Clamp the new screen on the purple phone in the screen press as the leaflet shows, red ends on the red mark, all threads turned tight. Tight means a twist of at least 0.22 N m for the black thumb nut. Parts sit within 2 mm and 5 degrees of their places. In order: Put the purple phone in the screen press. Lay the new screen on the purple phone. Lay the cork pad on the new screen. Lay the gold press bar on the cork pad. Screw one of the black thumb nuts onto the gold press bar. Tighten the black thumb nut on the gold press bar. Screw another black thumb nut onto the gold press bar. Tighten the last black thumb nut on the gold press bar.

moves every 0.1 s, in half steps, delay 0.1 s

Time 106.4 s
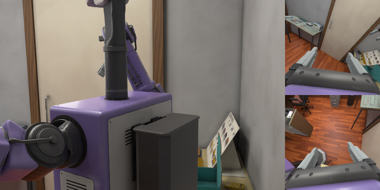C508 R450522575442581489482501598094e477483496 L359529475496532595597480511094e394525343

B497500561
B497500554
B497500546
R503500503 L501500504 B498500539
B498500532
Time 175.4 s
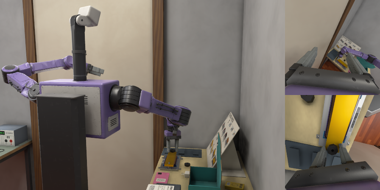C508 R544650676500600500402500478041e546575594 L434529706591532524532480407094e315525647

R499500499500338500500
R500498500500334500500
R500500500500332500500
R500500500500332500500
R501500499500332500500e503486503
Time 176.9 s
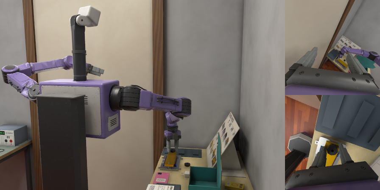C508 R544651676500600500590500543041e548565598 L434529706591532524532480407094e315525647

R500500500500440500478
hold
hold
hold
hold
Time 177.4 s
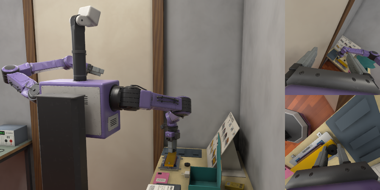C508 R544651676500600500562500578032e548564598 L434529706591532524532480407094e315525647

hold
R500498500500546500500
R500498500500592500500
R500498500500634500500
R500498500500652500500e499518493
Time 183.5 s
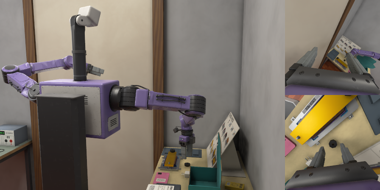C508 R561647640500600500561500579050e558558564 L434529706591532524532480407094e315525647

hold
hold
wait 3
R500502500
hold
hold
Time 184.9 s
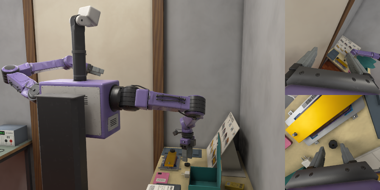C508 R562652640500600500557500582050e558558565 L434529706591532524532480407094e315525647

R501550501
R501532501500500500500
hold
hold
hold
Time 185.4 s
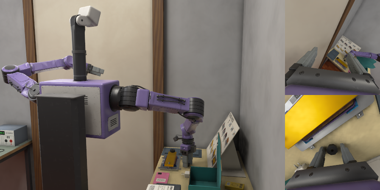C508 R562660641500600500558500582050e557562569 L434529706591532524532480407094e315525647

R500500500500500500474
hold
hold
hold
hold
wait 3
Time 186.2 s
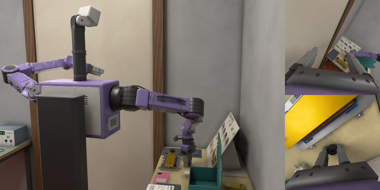C508 R562660641500600500558500582030e557562569 L434529706591532524532480407094e315525647

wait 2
R499472499500482500500
R499442499500462500500
R490420495500436500500
R478418490500418500500
R456438480500398500500
R434460470500384500500
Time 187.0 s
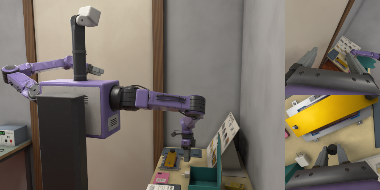C508 R561650640500600500534500594030e558558565 L434529706591532524532480407094e315525647

R417482464499372501500
R406492460499364501500e499496472
R402498459497362500500e499500474
R405500459500368500500
R421506465500392500500
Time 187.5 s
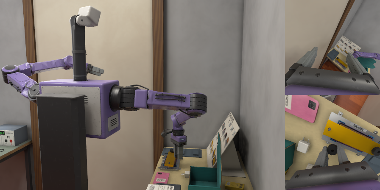C508 R548645635500600500461500592030e558555558 L434529706591532524532480407094e315525647

R442514474500420500500
R465514485499452501500
hold
hold
hold
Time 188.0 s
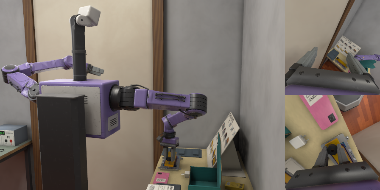C508 R535647629500600500414500551030e558555557 L434529706591532524532480407094e315525647

hold
hold
R501506501
R501510501
R501516501
R500516500
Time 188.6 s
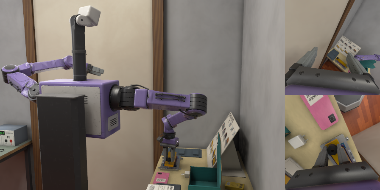C508 R535647629500600500414500551030e558556558 L434529706591532524532480407094e315525647

R500512500
hold
hold
hold
R500500500500548500500
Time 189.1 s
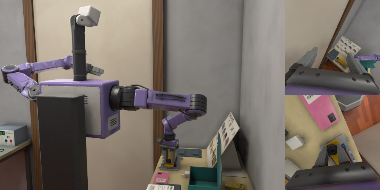C508 R535650629500600500414500551030e558556558 L434529706591532524532480407094e315525647

R500500500500598500500
R500500500500642500500
R500500500500658500500
R500500500500664500500
R500500500500666500500e499506496
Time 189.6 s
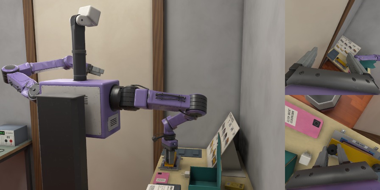C508 R535650629500600500467500595030e558556558 L434529706591532524532480407094e315525647

R500500500500668500500
R500500500500668500500
R500500500500668500500
R499500501500668500500
R499500501500668500500
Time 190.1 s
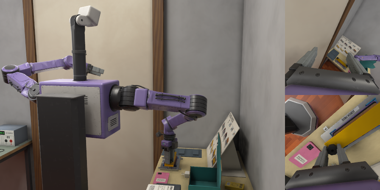C508 R535650629500600500562500578030e558557558 L434529706591532524532480407094e315525647

R500500503500668500500e499508499
R500500503500668500500
R501500501500668500500
R501500501500668500500
R501500501500668500500
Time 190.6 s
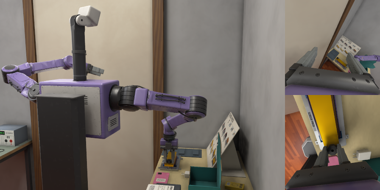C508 R535650629500600500594500467030e558558557 L434529706591532524532480407094e315525647

R501500501500668500500
R501500501500668500500
R501500501500668500500e499508496
R501500501500668500500
R503500500500668500500
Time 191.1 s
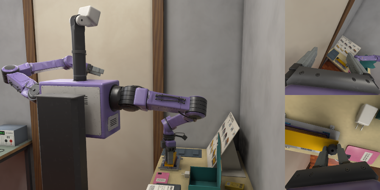C508 R535650629500600500522500403030e558558557 L434529706591532524532480407094e315525647

R503500500500668500500
R503500500500666500500
R503500500500658500500
R503498500500616500500
R501500499500570500511
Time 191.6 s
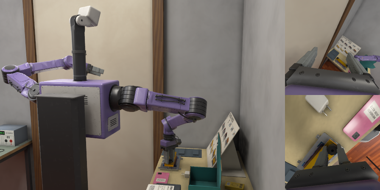C508 R535650629500600500417500444030e557559557 L434529706591532524532480407094e315525647

hold
hold
R500500500
R500500500500494500500
R500500500500460500500
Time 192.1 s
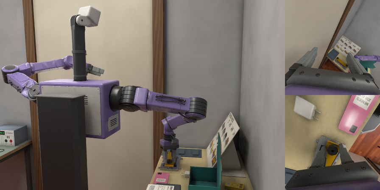C508 R535650629500600500407500463041e557559557 L434529706591532524532480407094e315525647

R499500499500422500500
R500498497500382500500e499502496
R500498497500356500500
R500500497500342500500
R500500500500336500500
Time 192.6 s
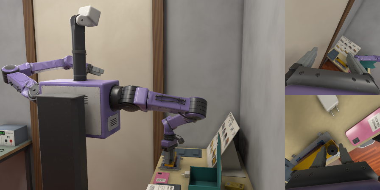C508 R535650629500600500437500422041e557559556 L434529706591532524532480407094e315525647

R501500501500334500500
R500500500500332500500
R500500500500332500500
R500500500500332500500
R500500500500332500500
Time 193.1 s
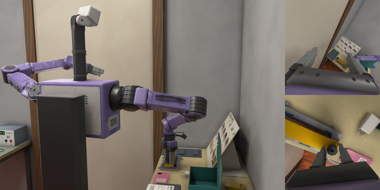C508 R535650629500600500552500414041e557558557 L434529706591532524532480407094e315525647

R500500500500332500500e500500500
R500500500500332500500
R500500500500332500500
R500500500500332500500
R500498500500332500500
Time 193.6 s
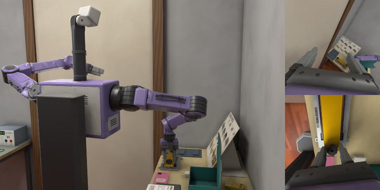C508 R535650629500600500600500510041e558558557 L434529706591532524532480407094e315525647

R500500500500332500500
R500500500500332500500
R500500500500332500500e500498500
R500500500500334500500
R500500500500334500500
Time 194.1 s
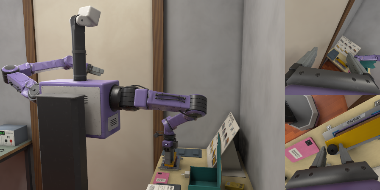C508 R535650629500600500545500590041e558557558 L434529706591532524532480407094e315525647

R500500500500332500500
R500500500500332500500
R500500500499336499500
R500498500499358499500e500500500
R500498500499388499500
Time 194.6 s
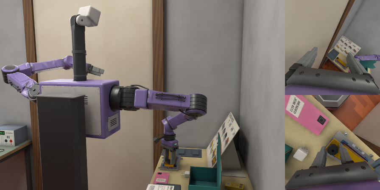C508 R535650629500600501439500579041e558556558 L434529706591532524532480407094e315525647

R499500499500428500500
R499500499500462500483
hold
hold
hold
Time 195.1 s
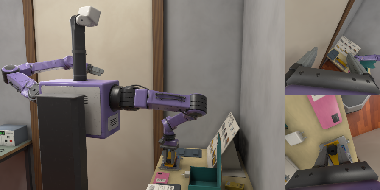C508 R535650629500600500408500539031e558556558 L434529706591532524532480407094e315525647

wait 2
R501500499500538500500
R501500499500580500500
R501500499500622500500
R501500499499646501500
R501500499500660500500
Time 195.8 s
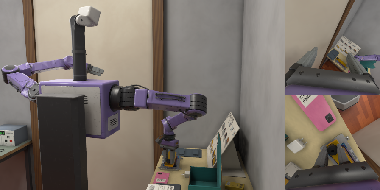C508 R535650629500600500424500565031e558556558 L434529706591532524532480407094e315525647

R501500499500666500500
R501500499500668500500e499506496
R501500499500668500500
R501500499500668500500
R501500499500668500500
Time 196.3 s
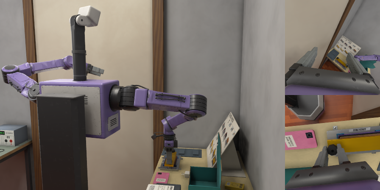C508 R535650629500600500522500598031e558557558 L434529707591532524532480407094e315525647

R501500499500670500500
R501500499500670500500
R501500499500670500500e499506496
R501500499500668500500
R501500499500668500500
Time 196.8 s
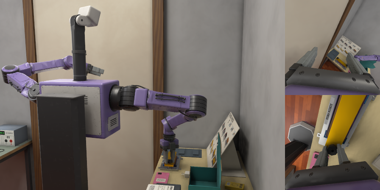C508 R535650629500600500594500533031e558557558 L434529707591532524532480407094e315525647

R501500499500668500500
R501500499500668500500
R501500499500668500500
R501500499500668500500e499508493
R501500499500668500500
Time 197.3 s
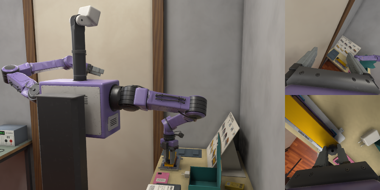C508 R535650629500600500562500422031e558558557 L434529707591532524532480407094e315525647

R501500499501668499500
R501500499501668499500
R501500499501668499500
R501500499500664500500
R500500500500642500500
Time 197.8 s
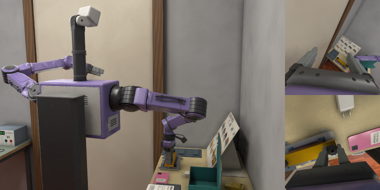C508 R535650629500600500457500410031e557559556 L434529706591532524532480407094e315525647

R500500500500612500500
R500500500500572500500
R500500500500538500510
hold
hold
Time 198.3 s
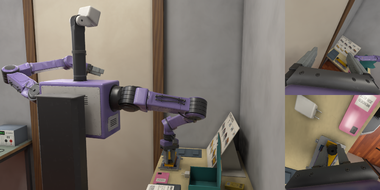C508 R535650629500600500408500460039e557559556 L434529706591532524532480407094e315525647

hold
R500500500500494500500
R500500500500462500500
R500500500500422500500
R500500500500382500500
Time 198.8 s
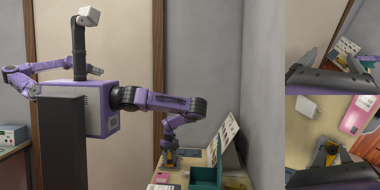C508 R535650629500600500409500458041e557559556 L434529706591532524532480407094e315525647

R500500500500356500500e499504499
R500500500500342500500
R500500500500336500500
R500500500500334500500
R500500500500332500500
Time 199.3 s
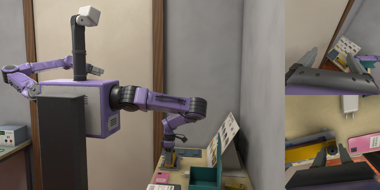C508 R535650629500600500487500401041e557559557 L434529706591532524532480407094e315525647

R500500500500332500500
R500500500500332500500
R500498500500332500500
R500498500500332500500
R499500499500332500500
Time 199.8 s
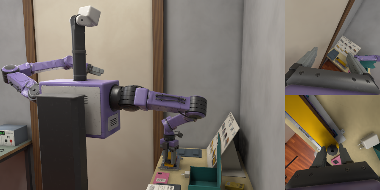C508 R535650629500600500584500446041e558558557 L434529706591532524532480407094e315525647

R499500499500332500500e500500497
R500500500500332500500
R501500499500334500500
R501500499500334500500
R500500500500332500500
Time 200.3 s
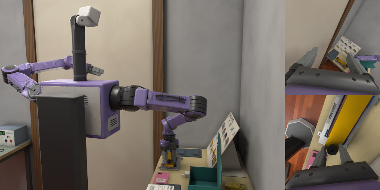C508 R535650629501600500586499552041e558558557 L434529706591532524532480407094e315525647

R500500500500332500500
R500500500500332500500
R500500500499332501500
R500498500499332501500e500500500
R500498500500332500500
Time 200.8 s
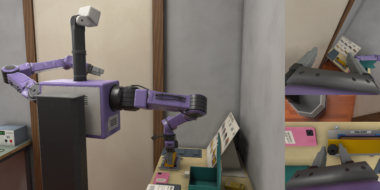C508 R535650629500600500502500600041e558556558 L434529706591532524532480407094e315525647

R500500500500338500500
R500500500500358500500
R500500500500388500500
R500500500500428500500
R500500500500462500484
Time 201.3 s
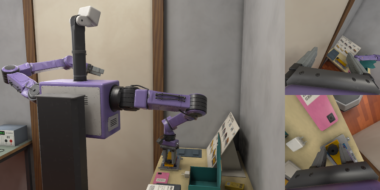C508 R535650629500600500416500554041e558556558 L434529706591532524532480407094e315525647

hold
hold
hold
hold
R501500499499500499493
R501500499499500499504
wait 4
R501500499500538500500
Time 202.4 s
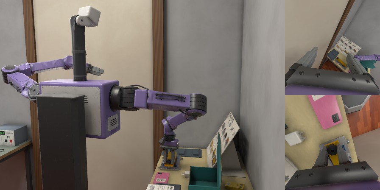C508 R535650629500600500408500539031e558556558 L434529706591532524532480407094e315525647

R501500499500580500500
R501500499500622500500
R501500499499646499500
R501500499499660499500e499508496
R501500499500666500500
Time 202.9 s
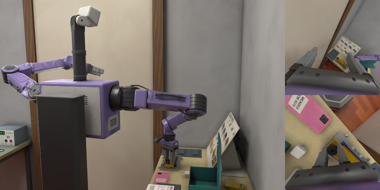C508 R535650629500600500438500579031e558556558 L434529706591532524532480407094e315525647

R501500499500668500500
R501500499500668500500
R501500499500668500500
R501500499500668500500
R501500499500668500500
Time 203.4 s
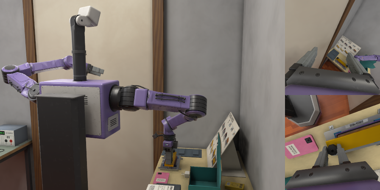C508 R535650629500600500533500594031e558557558 L434529707591532524532480407094e315525647

R501500499500668500500
R501500499500670500500e499506496
R501500499500670500500
R501500499500670500500
R501500499500668500500
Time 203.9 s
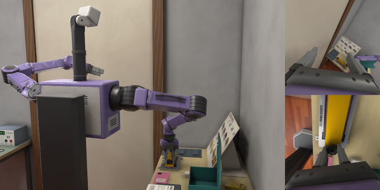C508 R535650629500600500600500500031e558558557 L434529707591532524532480407094e315525647

R501500499500668500500
R501500499501668501500
R501500499501668501500
R501500499500668500500e499506493
R501500499500668500500
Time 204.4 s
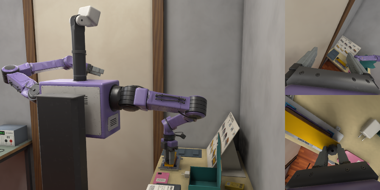C508 R535650629500600500543500410031e558558557 L434529707591532524532480407094e315525647

R501500499500668500500
R501500499500668500500
R501500499500664500500
R501500499500642500500
R501500499500614500500
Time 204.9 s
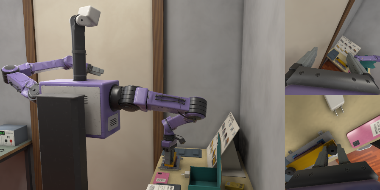C508 R535650629500600500438500421031e557559557 L434529707591532524532480407094e315525647

R501500499500572500500
R501500499500540500510
hold
hold
hold
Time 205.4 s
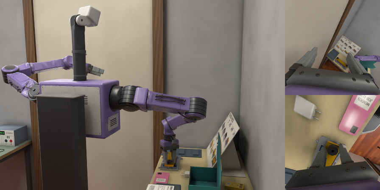C508 R535651629500600500407500462041e557559556 L434529706591532524532480407094e315525647

R499500501500492500500
R499500501500460500500
R500500500500422500500e499506499
R500500500500382500500
R500500500500356500500
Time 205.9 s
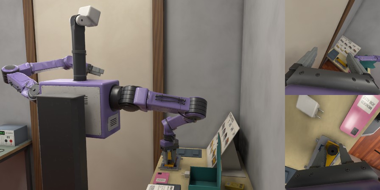C508 R535651629500600500414500449041e557559556 L434529706591532524532480407094e315525647

R500498500500342500500
R500498500500336500500
R500500500500334500500
R500500500500332500500
R500500500500332500500
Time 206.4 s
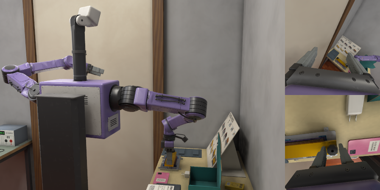C508 R535650629500600500498500400041e557559557 L434529706591532524532480407094e315525647

R500500500500332500500
R500500500500332500500
R500500500500332500500e500500497
R500500500500332500500
R499500499500332500500
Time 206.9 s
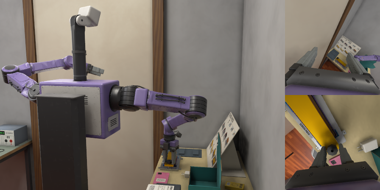C508 R535651629500600500589500455041e558558558 L434529706591532524532480407094e315525647

R500500500500332500500
R500500500500332500500
R500498500500334500500
R500498500500334500500
R500500500500332500500
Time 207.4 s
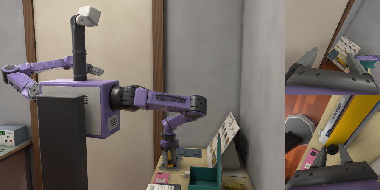C508 R535651629500600500579500561041e558557558 L434529706591532524532480407094e315525647

R500500500500332500500e500500500
R500500500500332500500
R500500500500332500500
R500500500500332500500
R500500500500336500500
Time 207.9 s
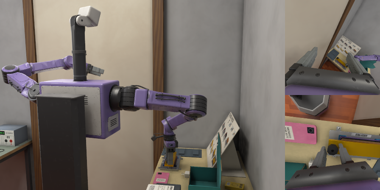C508 R535651629500600500479500598041e558557558 L434529706591532524532480407094e315525647

R499500499500358500500
R500500500500388500500
R500498500500428500500
R500500500499462499484
hold
